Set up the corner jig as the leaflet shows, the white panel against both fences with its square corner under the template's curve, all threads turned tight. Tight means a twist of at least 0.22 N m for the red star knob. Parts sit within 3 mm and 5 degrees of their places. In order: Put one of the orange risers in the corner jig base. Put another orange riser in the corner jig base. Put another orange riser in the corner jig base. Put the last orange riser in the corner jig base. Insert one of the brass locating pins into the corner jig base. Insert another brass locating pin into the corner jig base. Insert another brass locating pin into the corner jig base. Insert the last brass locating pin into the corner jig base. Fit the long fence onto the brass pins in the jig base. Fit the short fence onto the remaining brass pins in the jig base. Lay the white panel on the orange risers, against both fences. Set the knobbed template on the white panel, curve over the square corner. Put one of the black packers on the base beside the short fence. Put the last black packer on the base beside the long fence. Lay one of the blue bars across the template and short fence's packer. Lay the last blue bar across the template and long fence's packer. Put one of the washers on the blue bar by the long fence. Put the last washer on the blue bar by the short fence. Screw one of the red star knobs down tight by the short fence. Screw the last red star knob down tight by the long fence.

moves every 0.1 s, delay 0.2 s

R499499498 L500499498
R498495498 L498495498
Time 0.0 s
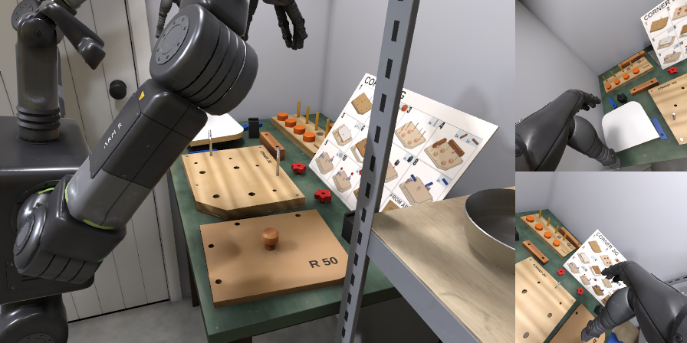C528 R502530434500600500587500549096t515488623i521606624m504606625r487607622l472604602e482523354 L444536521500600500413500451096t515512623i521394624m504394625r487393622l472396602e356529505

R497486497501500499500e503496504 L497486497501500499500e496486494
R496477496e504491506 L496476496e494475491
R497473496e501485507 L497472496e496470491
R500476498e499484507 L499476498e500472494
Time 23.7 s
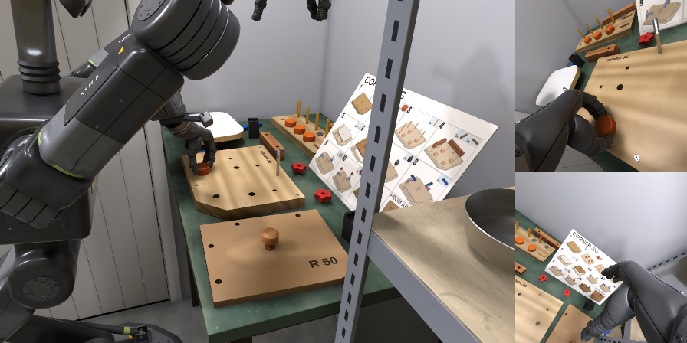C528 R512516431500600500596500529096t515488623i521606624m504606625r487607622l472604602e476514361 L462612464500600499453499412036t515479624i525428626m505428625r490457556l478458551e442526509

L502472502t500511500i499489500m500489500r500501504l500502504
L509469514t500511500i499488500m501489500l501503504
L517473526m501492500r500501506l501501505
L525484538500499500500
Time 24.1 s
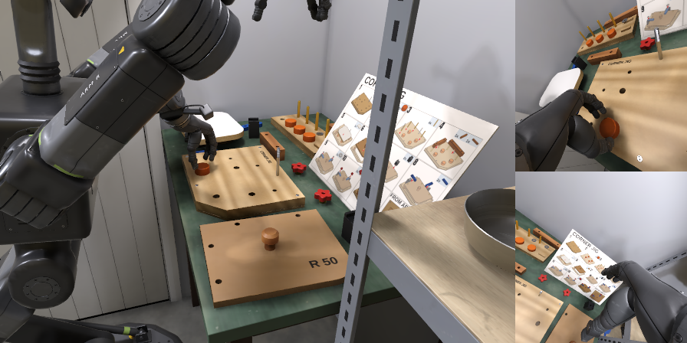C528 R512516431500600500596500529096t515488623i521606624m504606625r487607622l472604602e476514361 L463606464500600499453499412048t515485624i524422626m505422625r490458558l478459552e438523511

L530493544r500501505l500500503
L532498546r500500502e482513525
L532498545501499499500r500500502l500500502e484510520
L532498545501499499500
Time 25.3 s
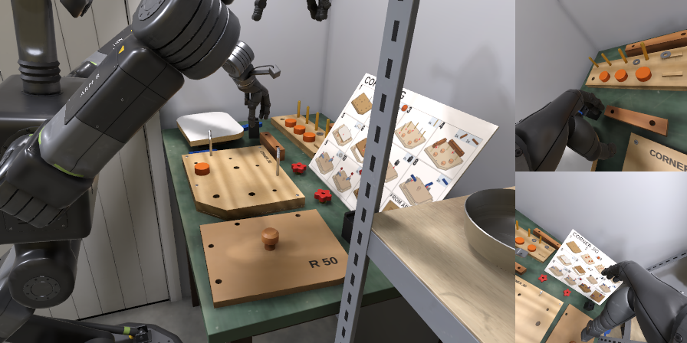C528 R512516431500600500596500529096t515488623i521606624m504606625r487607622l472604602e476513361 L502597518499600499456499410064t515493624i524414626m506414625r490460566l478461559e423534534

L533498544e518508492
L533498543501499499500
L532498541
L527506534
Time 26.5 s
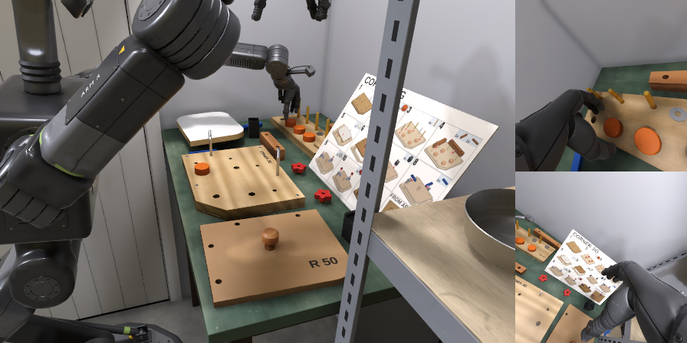C528 R512516431500600500596500529096t515488623i521606624m504606625r487607622l472604602e476513361 L529606555500600500458500409064t515493624i524414626m506414625r490460566l478461559e438549528

hold
hold
L499498498
hold
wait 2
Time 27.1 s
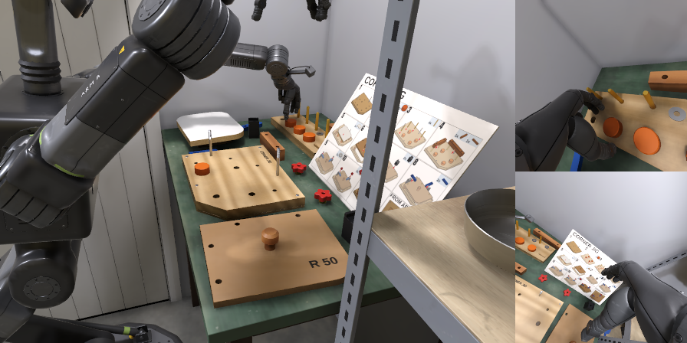C528 R512516431500600500596500529096t515488623i521606624m504606625r487607622l472604602e476514361 L529606554500600500457500409064t515493624i524414626m506414625r490460566l478461559e438549528

L500505498t500495500i500504500m500505500
L501513498500499499500
L501516498t500495500i500504500m500505500
L500513499500500500500t500496500i500505500m500505500e502504498
L499507499t500496500m500505500
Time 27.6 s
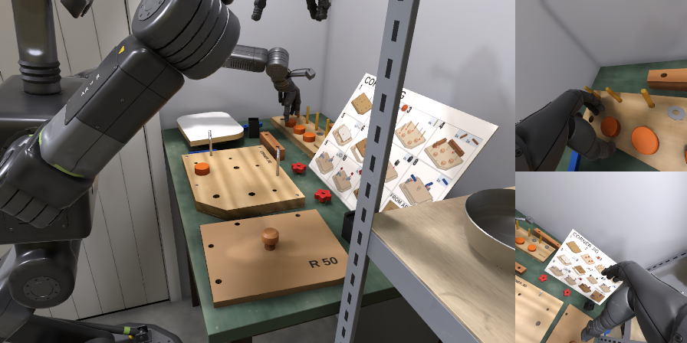C528 R512516431500600500596500529096t515488623i521606624m504606625r487607622l472604602e476514361 L529609554500600500458500409057t515489624i524417626m506417625r490460566l478461559e439550528

Lt500496500i500505500m500505500
Lt500496500i500505500m500505500
Lt500496500i500506500m500505500
Lt500496500i500506500m500505500
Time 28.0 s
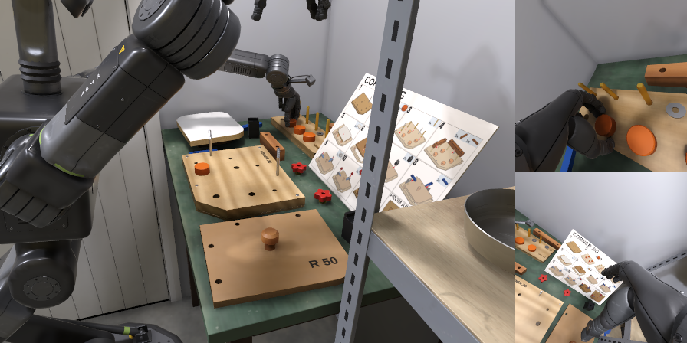C528 R512516431500600500596500529096t515488623i521606624m504606625r487607622l472604602e476513361 L529613554500600500458500409047t515484624i524422626m506423625r490460566l478461559e439551528

Lt500496500i500506500m500505500
Lt500496500i500506500m500501500
Lt500499500i500501500
Lt500493499i499505499m500505499r500500499
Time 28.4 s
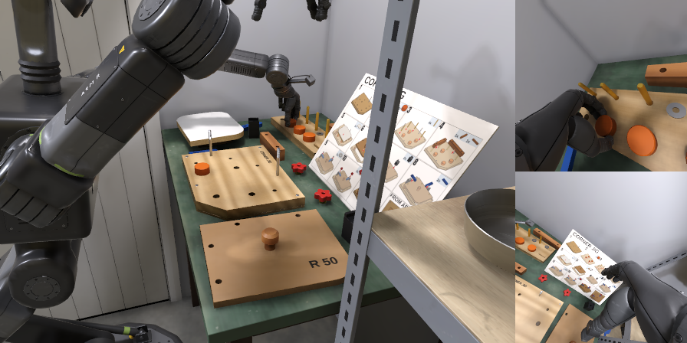C528 R512516431500600500596500529096t515488623i521606624m504606625r487607622l472604602e476513361 L529612554500600500458500409036t515480625i524429626m506429626r490460566l478461559e439551528

Lt501485497i499509498m500509497r500500497l501500497
L499499498t502479495i499513497m499512496
Lr500500497
Lt502479494i498513496m499513496r500500497l501500498
L499497498l500500498
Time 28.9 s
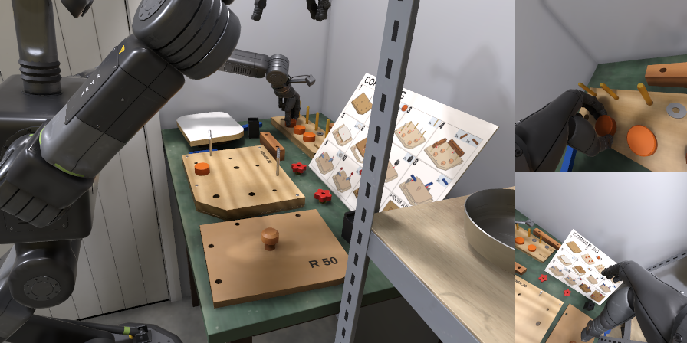C528 R512516431500600500596500529096t515488623i521606624m504606625r487607622l472604602e476513361 L529613554500600500458500409033t515478624i524430626m506429625r490460564l479461557e439551528

L499491498m500512496r500500497l500500498
L499482497t501479495r500500497l500500498
L496475492500501500500
L492473485500503500500i499513497r500499498l500499498
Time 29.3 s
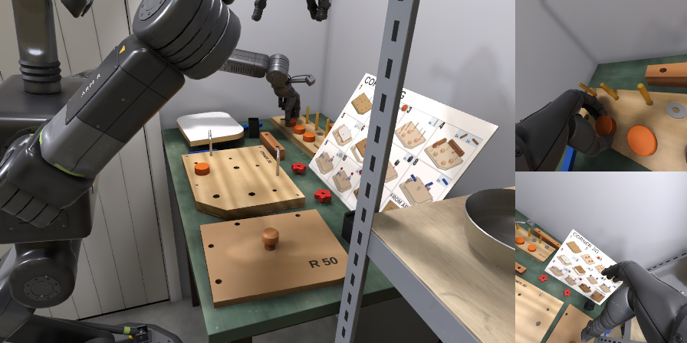C528 R512516431500600500596500529096t515488623i521606624m504606625r487607622l472604602e476513361 L529612554500600500458500409032t516478624i524430625m506430625r490460560l479460555e439551528

L484480472500505500500
L478491459500508500500e479482510
L474496451500510500500t501477494i498512497r499499498l500499499
L473497449500510500500
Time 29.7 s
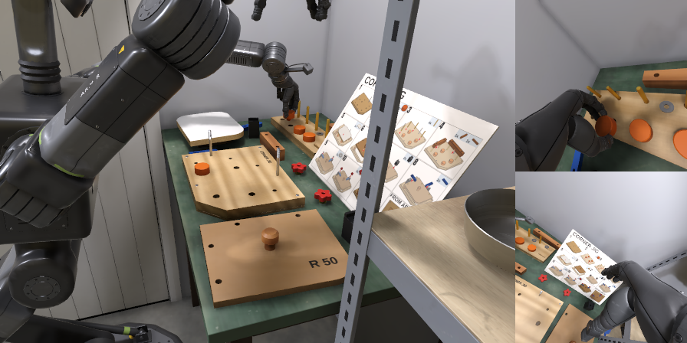C528 R512516431500600500596500529096t515488623i521606624m504606625r487607622l472604602e476513361 L526602548500600500454500411033t515479624i524431625m506431625r491459558l479460552e435545530

L473498448500510501500
L474497448499510501500
L474497449499510501500e492490500
L473497449500510501500e495488497
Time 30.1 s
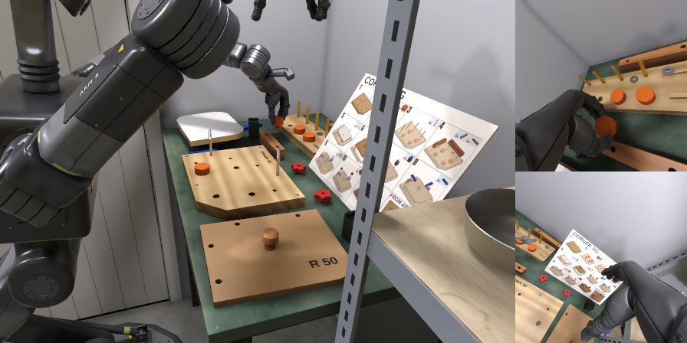C528 R512516431500600500596500529096t515488623i521606624m504606625r487607622l472604602e476513361 L514602527501600501442501419033t515479624i524431625m506431625r490458556l478459551e426539534

L473497449500510501500e498490496
L474497448499510500500e502492494
L474498448499510500500e504491492
L474497448500510501500e508490489
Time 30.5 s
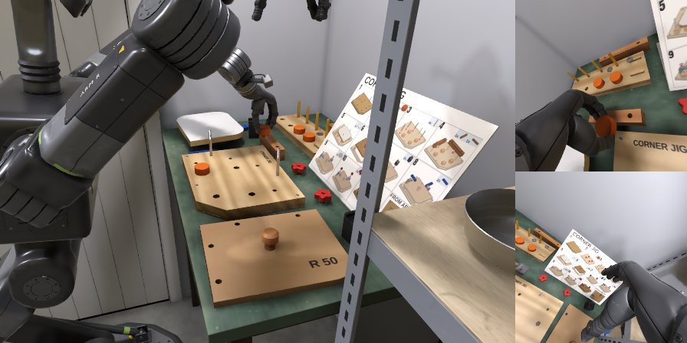C528 R512516431500600500596500529096t515488623i521606624m504606625r487607622l472604602e476513361 L503601505500600501430501428033t515479624i524431625m506431625r490458556l478459551e423535534

L474497449500510501500e510489487
L475498451499510500500e511489485
L478505459500508501500
L483512469500506501500
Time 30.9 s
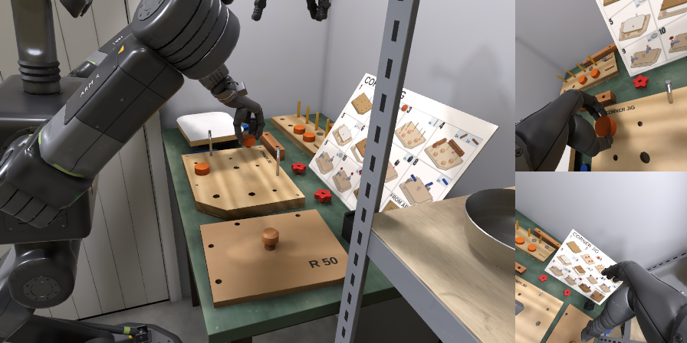C528 R512516431500600500596500529096t515488623i521606624m504606625r487607622l472604602e476513361 L492600484500600501420501439033t515479624i524431625m506431625r490458556l478459551e426531530

L491516483
L497516494
L499510499
L499503500
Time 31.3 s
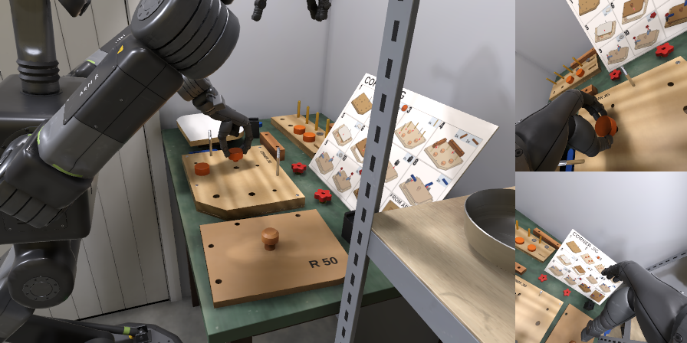C528 R512516431500600500596500529096t515488623i521606624m504606625r487607622l472604602e476513361 L484604470500600501415501447033t515479624i524431625m506431625r490458556l478459551e431529524

hold
hold
hold
hold
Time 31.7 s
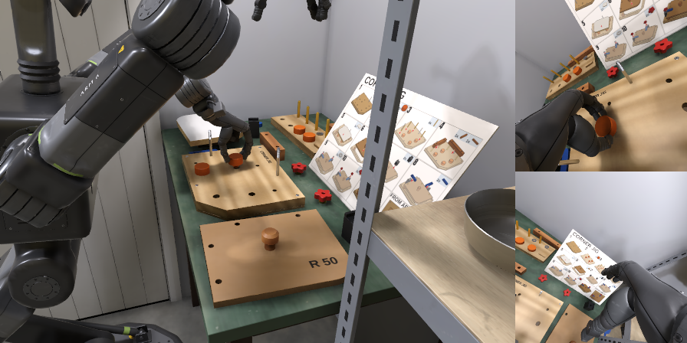C528 R512516431500600500596500529096t515488623i521606624m504606625r487607622l472604602e476513361 L484607470500600500415500447033t515479624i524431625m506431625r490458556l478459551e433531524

L499499501
L499499501
hold
hold
L500499500
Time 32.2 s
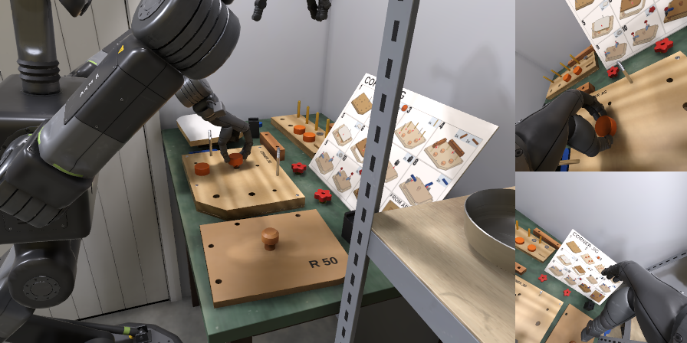C528 R512516431500600500596500529096t515488623i521606624m504606625r487607622l472604602e476513361 L484607471500600500415500447033t515479624i524431625m506431625r490458556l478459551e433531525

L501499501499500501500
L502500501
L501502500
L499503499
L499503499
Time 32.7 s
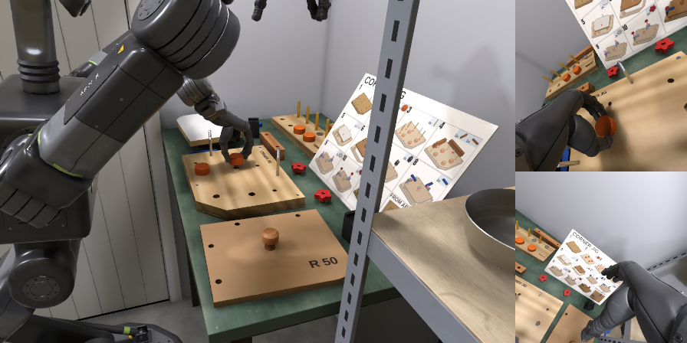C528 R512516431500600500596500529096t515488623i521606624m504606625r487607622l472604602e476513361 L485608471499600499415499447033t515479624i524431625m506431625r490458556l478459551e432532525

L499503499
L499504499
L499504500
L499504500
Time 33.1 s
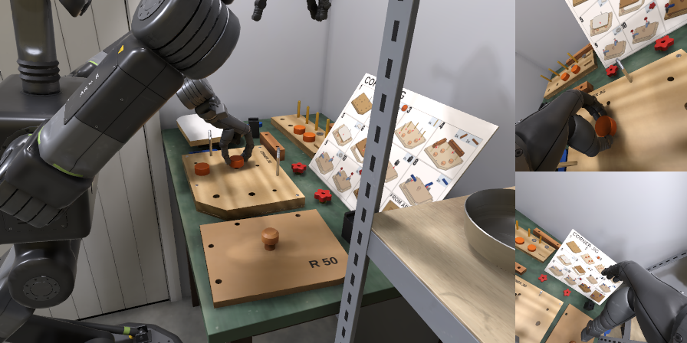C528 R512516431500600500596500529096t515488623i521606624m504606625r487607622l472604602e476513361 L485609471499600499415499447033t515479624i524431625m506431625r490458556l478459551e433533525

L499503499
L499503499
L500503499
L499502500
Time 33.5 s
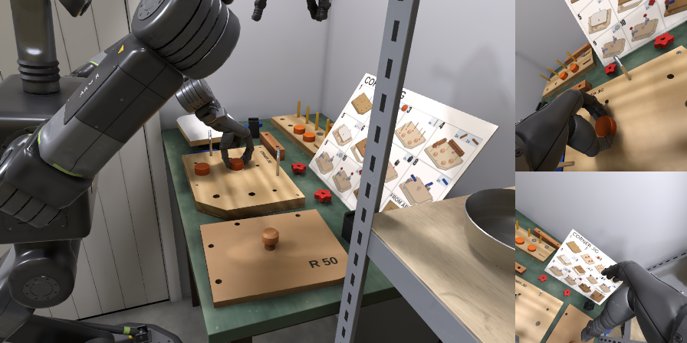C528 R512516431500600500596500529096t515488623i521606624m504606625r487607622l472604602e476513361 L485612471499600499415499447033t515479624i524431625m506431625r490458556l478459551e434534525

L499499500
hold
hold
Lm500510497r500499500
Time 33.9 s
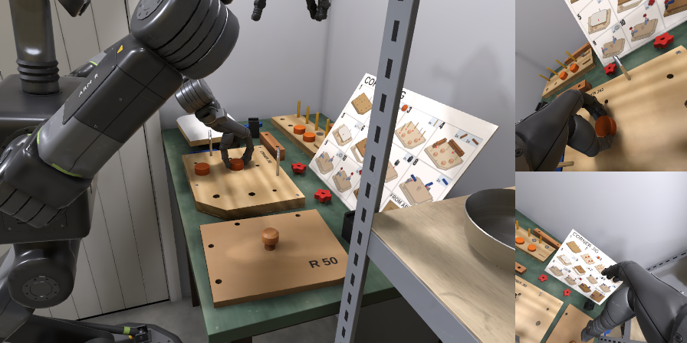C528 R512516431500600500596500529096t515488623i521606624m504606625r487607622l472604602e476513361 L485612471499600499415499447032t515478624i524431625m506431625r490458556l478459551e434534525

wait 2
L499499500t501485497i499508498m500507498
L499498500t500496500i500502500m500502500
Lt500501500i500499500m500499500
Lt500501500i500498500m500499500
Lt500501500i500498500m500498500
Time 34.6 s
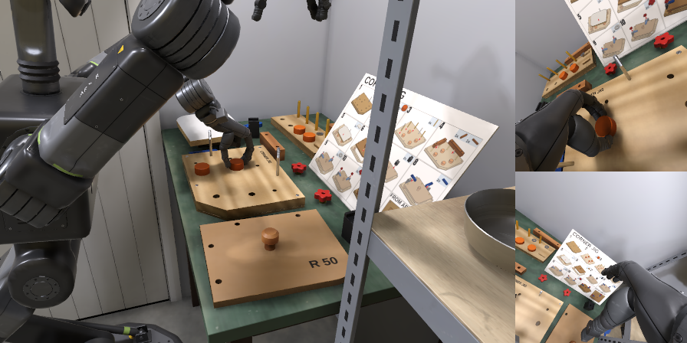C528 R512516431500600500596500529096t515488623i521606624m504606625r487607622l472604602e476513361 L485612471499600499415499447034t515479625i524430625m506430626r490458556l478459551e434534525

L500497499t500502500i500498500m500498500
L500486500t500506500i500493500m500493500r500501502l500501502
L502475503t500510500i500488500m500488500r500500504l500501504
L510475515500498500500t500510500i500488500m500488500r500501503l500501503
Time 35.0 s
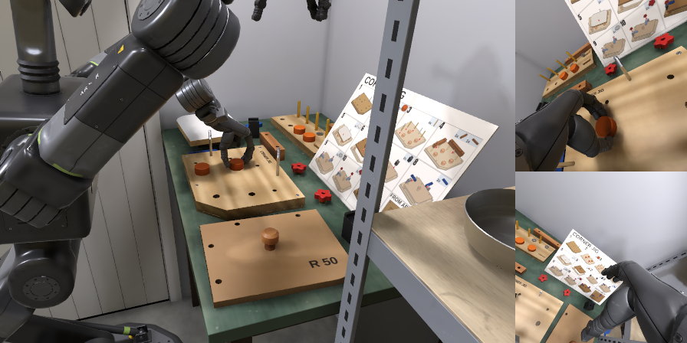C528 R512516431500600500596500529096t515488623i521606624m504606625r487607622l472604602e476513361 L485611471499600499415499447039t515482625i524427626m506427626r490458556l478459551e434534525

L519482528500496500500r500501506l501501505
L526490537500495500500e488503511
L529494541501494500500r500501505l501501504
L530496542501494500500r500500502
